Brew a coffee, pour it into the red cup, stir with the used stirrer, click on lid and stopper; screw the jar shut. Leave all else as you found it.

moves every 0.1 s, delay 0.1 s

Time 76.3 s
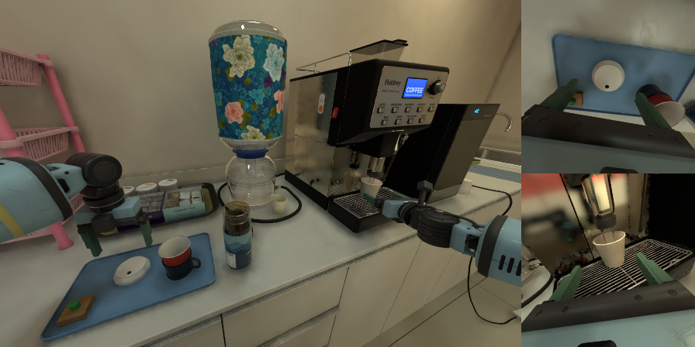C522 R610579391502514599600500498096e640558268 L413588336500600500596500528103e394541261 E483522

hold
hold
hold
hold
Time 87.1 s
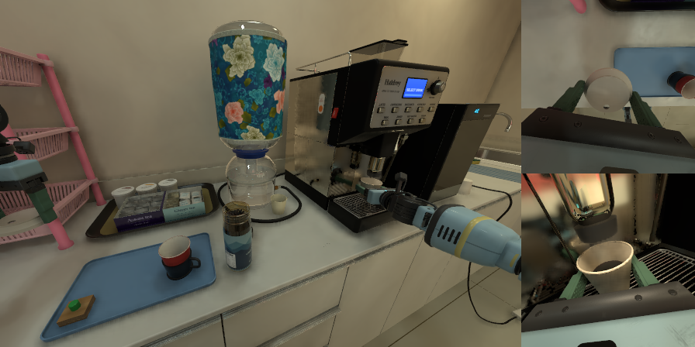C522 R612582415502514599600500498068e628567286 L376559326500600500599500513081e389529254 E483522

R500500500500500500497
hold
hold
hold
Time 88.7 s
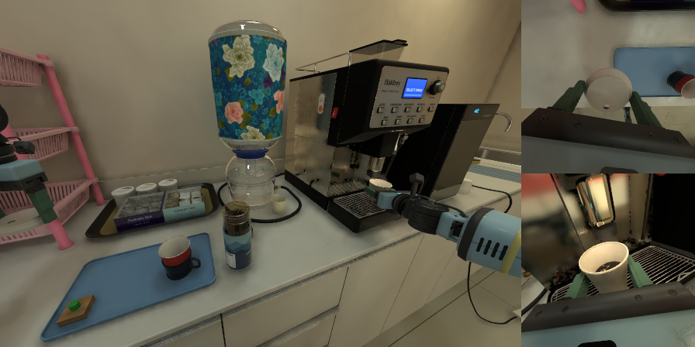C522 R608576396502514599600500498060e638560272 L376559326500600500599500513081e389529254 E483522

R452487476500494500500
R446486481501493500500
R445486485501494500500
R444485486500494500500
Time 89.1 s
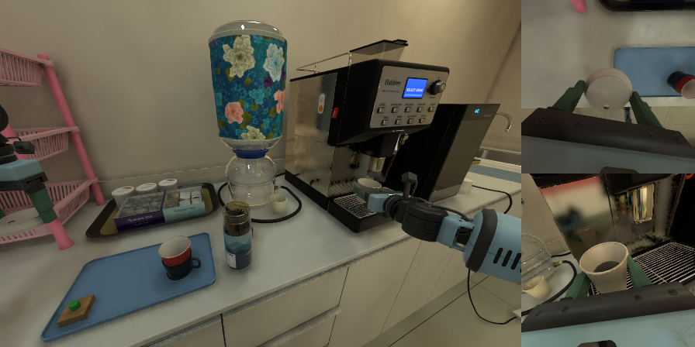C522 R586570387493513599600500507058e638559272 L376559326500600500599500513081e389529254 E483522

R444485485500494500500
R445483484500494500500
R446483484500495500500e484505523
R447481484500495500500
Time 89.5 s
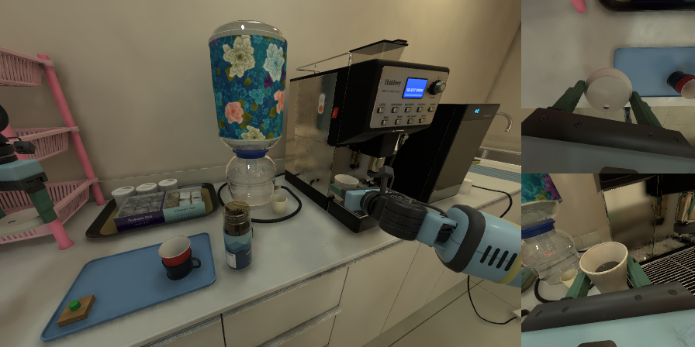C522 R565564381485513598599500515058e634562278 L376559326500600500599500513081e389529254 E483522

R447480483500494500500
R447480481500493500500
R447479481500493500500
R448479481500494501500
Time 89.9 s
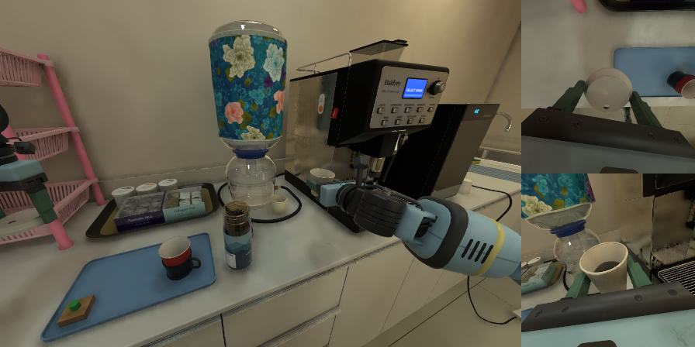C522 R539555372476514596597500525058e622565292 L376560326500600500599500513081e389529254 E483522

R448479481500494501500
R449478480500493500500e466494527
R449477479500493500500e464491526
R449478479501494500500e460491525
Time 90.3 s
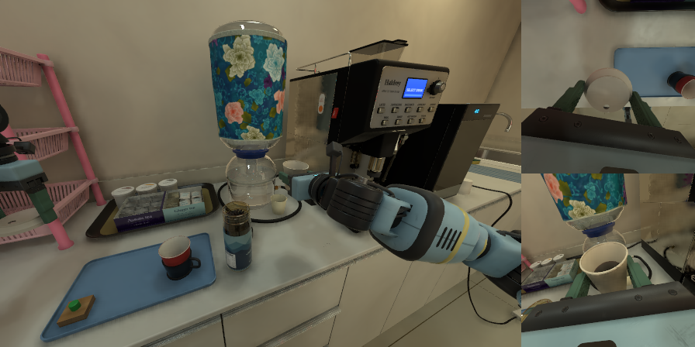C522 R520547364468514594595500533058e612564301 L376560326500600500599500513081e389529254 E483522

R449480479500494500500
R448483479500494500500
R446487479500493500500
R445493479500493500500
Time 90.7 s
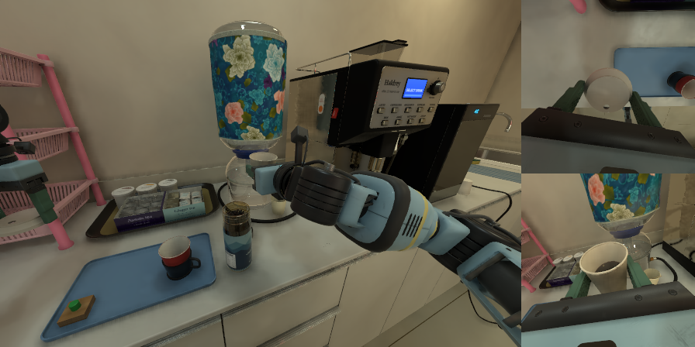C522 R494538354458514590591500542058e588560313 L376560326500600500599500513081e389529254 E483522

R445498478500493500500
R446503478501494500500
R447509479501495500500
R448516481500497501500
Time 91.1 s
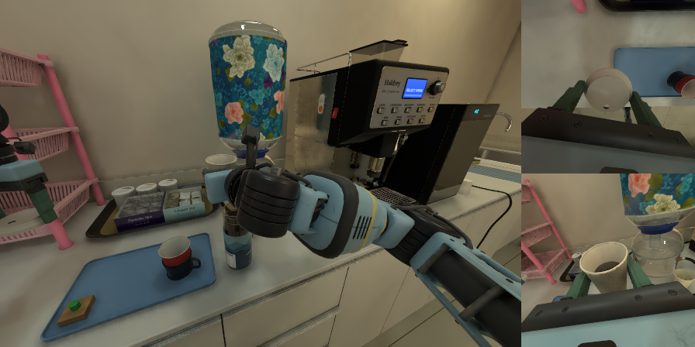C522 R473539346451513586587500549058e572559316 L376560326500600500599500513081e389529254 E483522

R449521482
R451526483500498500500
R454529483
R456533485 L500500500
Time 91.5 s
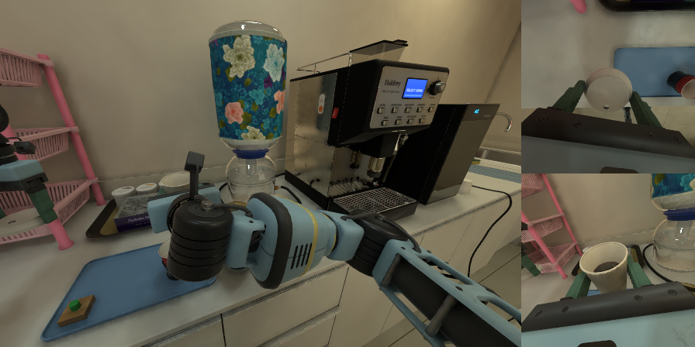C522 R452549339449513585586500552058e552562315 L376560326500600500599500513081e390529254 E483522

R458536486500498500500
R460537486
R464536487
R471530490500499500500
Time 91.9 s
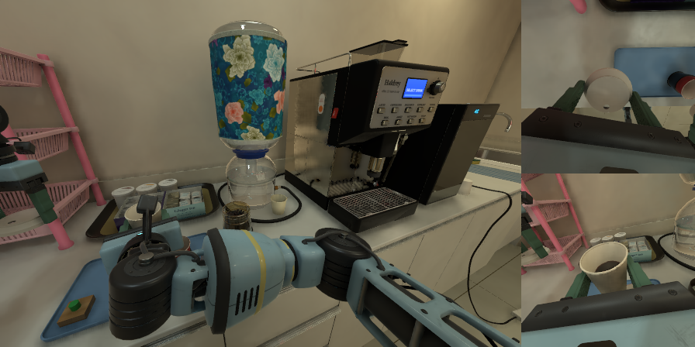C522 R432566332447513584585500553058e533571308 L376560326500600500599500513081e389529254 E483522

R480521493
R490511497
R497503499
hold
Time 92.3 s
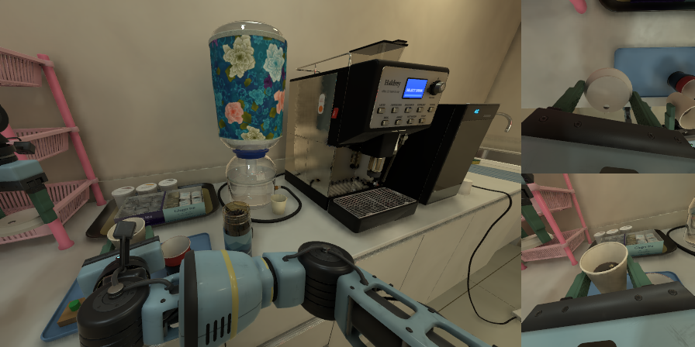C522 R426572330447513584584500554058e528574306 L376560326500600500599500513081e389529254 E483522

hold
R501502501494500509500
R502503501489500518500
R503504502486500523500
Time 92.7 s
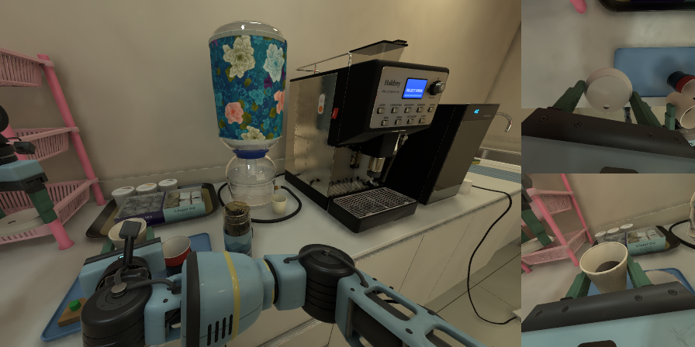C522 R427573331445513583583515553058e530578305 L376560326500600500599500513081e389529254 E483522

R503504502484499524500
R503504502485500523500
R503502502486500522500
R502500501486500522500
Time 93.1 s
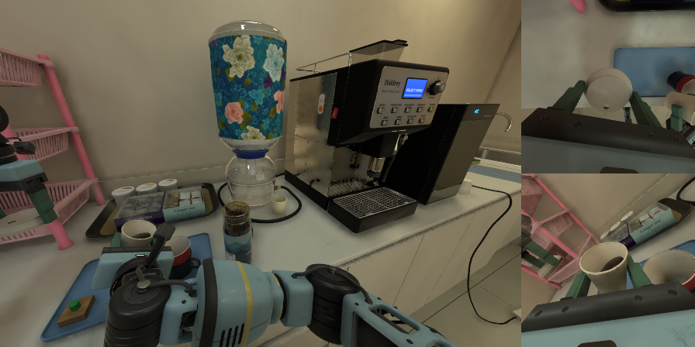C522 R428574331441512580573549547058e532586303 L376560326500600500599500513081e389529254 E483522

R503498502486500522500e505517493
R502498502489500519500
R502498502491500515500
R502498501492500513500
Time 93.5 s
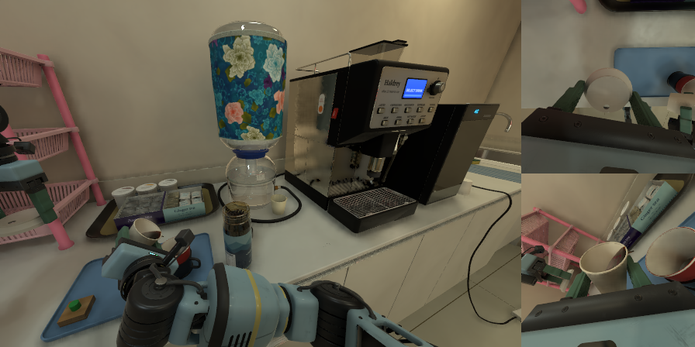C522 R429574332438508578552579533058e535595299 L376560326500600500599500513081e389529254 E483522

R502497501492500513500
R502497501492500513500
R503498501492500512500
R503498502493500511500
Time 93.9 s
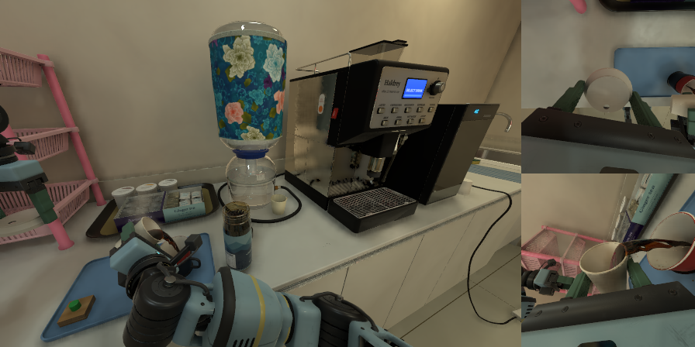C522 R429573332436506577538589524058e535598297 L376560326500600500599500513081e389529254 E483522

R503498502493500511500
R503498502493500511500
R503499502493500511500
R504498502493500512500
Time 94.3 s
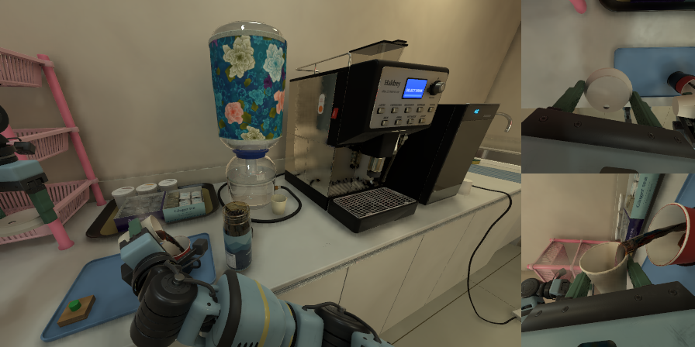C522 R431572333436504576522596514058e535603295 L376560326500600500599500513081e389529254 E483522

R505497503492500512500
R505497503492500513500
R505497504492500513500
R506498504491500514500
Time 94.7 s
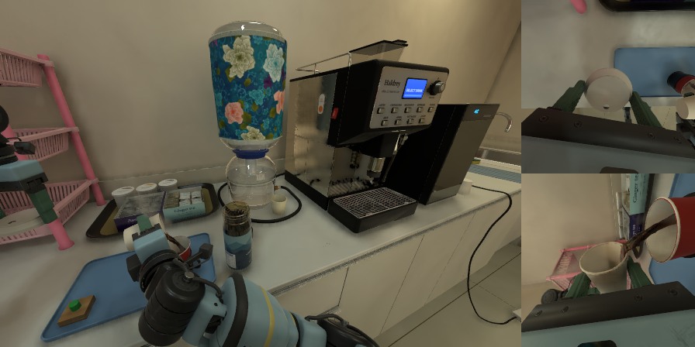C522 R433571335435500576501600501058e536608290 L376560326500600500599500513081e389529254 E483522

R507497504491500514500e501509493
R505498503492500512500e501507493
R504499503494500510500e500506493
R502499502496500506500
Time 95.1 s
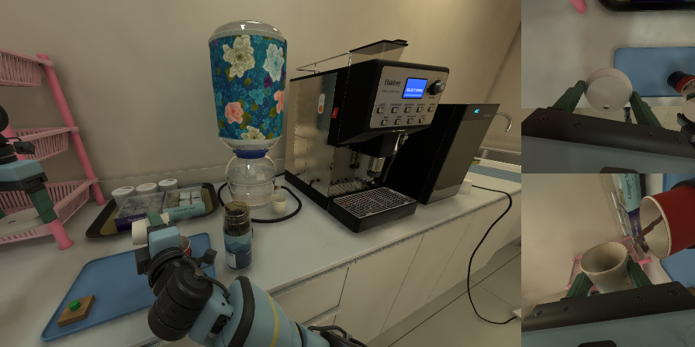C522 R435570336435498576484598490058e536611288 L376560326500600500599500513081e389529254 E483522

hold
hold
hold
hold
